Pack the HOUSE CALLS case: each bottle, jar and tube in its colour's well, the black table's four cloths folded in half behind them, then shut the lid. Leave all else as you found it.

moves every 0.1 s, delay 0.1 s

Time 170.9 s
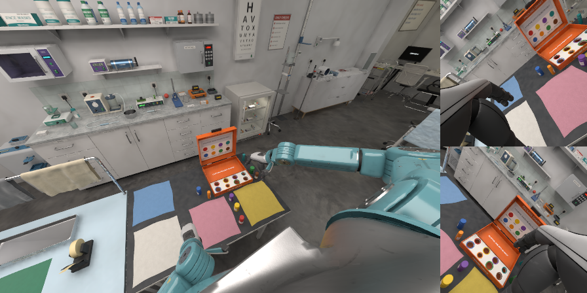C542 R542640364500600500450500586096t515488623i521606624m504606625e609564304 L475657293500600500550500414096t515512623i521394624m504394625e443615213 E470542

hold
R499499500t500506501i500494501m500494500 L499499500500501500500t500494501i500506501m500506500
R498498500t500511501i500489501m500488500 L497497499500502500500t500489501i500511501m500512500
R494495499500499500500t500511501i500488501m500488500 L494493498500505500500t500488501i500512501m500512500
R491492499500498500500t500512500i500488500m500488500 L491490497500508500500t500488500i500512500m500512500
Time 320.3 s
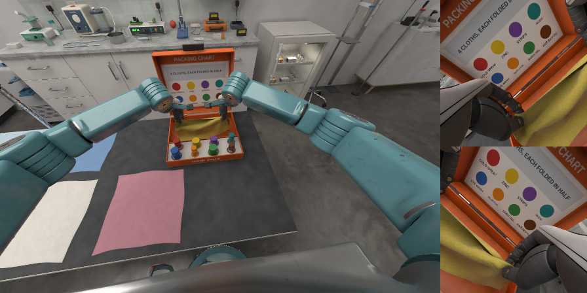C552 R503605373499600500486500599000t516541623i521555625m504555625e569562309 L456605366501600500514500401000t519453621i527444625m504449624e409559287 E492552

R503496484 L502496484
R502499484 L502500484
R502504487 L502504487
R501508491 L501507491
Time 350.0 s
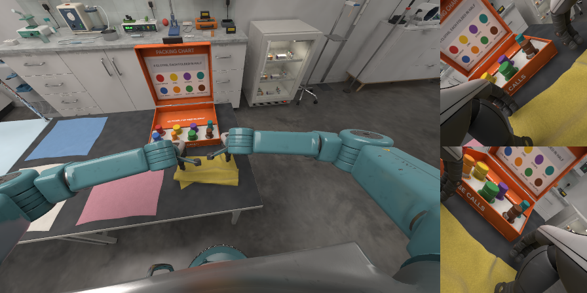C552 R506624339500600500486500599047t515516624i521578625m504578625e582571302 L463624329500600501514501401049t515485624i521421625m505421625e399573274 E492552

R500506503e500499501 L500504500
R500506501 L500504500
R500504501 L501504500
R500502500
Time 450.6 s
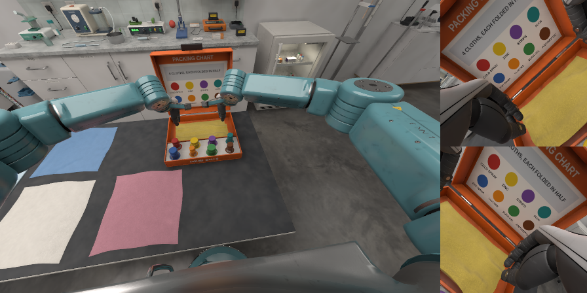C552 R502602371500600500486500599004t515537625i521556625m504556625e570546313 L455603364500600500514500401004t515463625i521444626m504444625e406547288 E492552

hold
hold
hold
B499503500
B497512500
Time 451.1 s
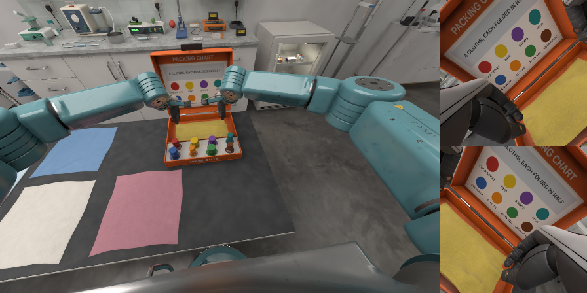C552 R502601371500600500486500599004t515537625i521556625m504556625e570545313 L455601365499600500514500401004t515463625i521444626m504444625e406546288 E492552

R499500500 B495525500
L497500499 B492538500
B490549500
B488556500
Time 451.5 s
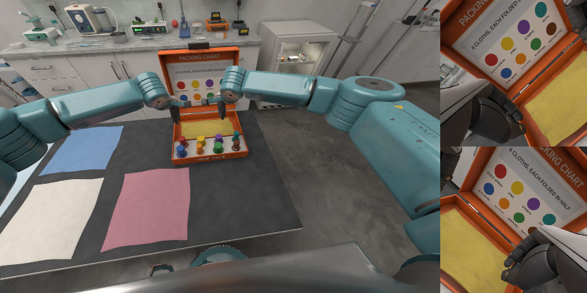C552 R501601371500600500486500599004t515537625i521556625m504556625e570545313 L455601364499600500514500401004t515463625i521444626m504444625e406546288 E492552

B487559500
B487559500
B488556500
B489550500
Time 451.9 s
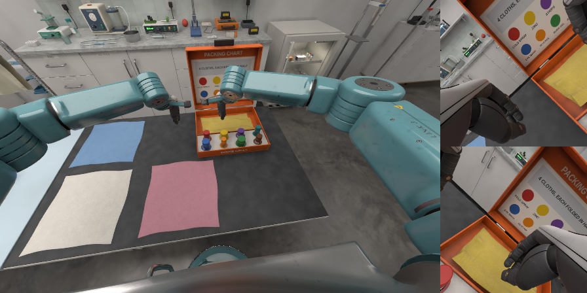C552 R502601371500600500486500599004t515537625i521556625m504556625e570545313 L455601365499600500514500401004t515463625i521444626m504444625e406546289 E492552

B491541501
B494530501
B496517500
hold
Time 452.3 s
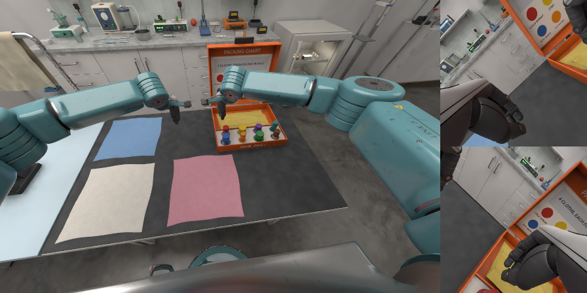C552 R502601371500600500486500599004t515537625i521556625m504556625e571545313 L455601365500600500514500401004t515463625i521444626m504444625e407546289 E492552

hold
hold
hold
hold
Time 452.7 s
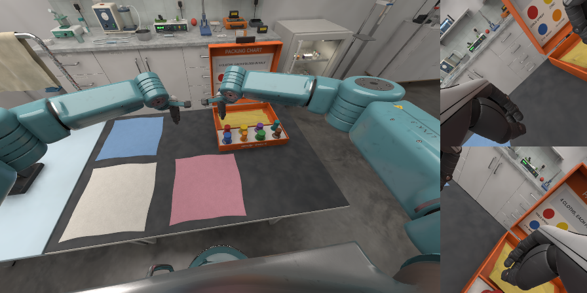C552 R502601371500600500486500599004t515537625i521556625m504556625e570545313 L455601364499600500514500401004t515463625i521444626m504444625e406546288 E492552

hold
hold
R501500497t500496500i500505500m500505500 L501500497t500504500i500496500m500496500
R501500492t500490500i500510500m500510500 L501500492t500510500i500491500m500490500
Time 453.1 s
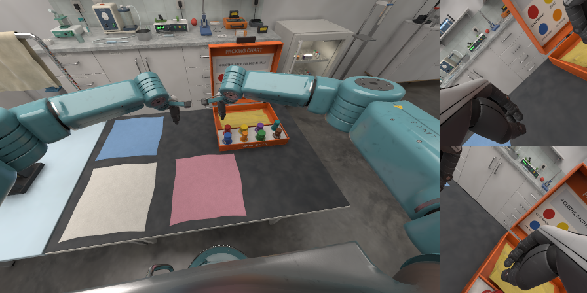C552 R502601371500600500486500599004t515537625i521556625m504556625e570545313 L455601364499600500514500401004t515463625i521443626m504444625e406546288 E492552

R503500485t500485500i500515500m500514500 L503500485t500514500i500486500m500487500
R504501479i500512500m500512500 L504501479t500512500i500488500m500488500
R506502470 L506502471
R507502464 L507502464
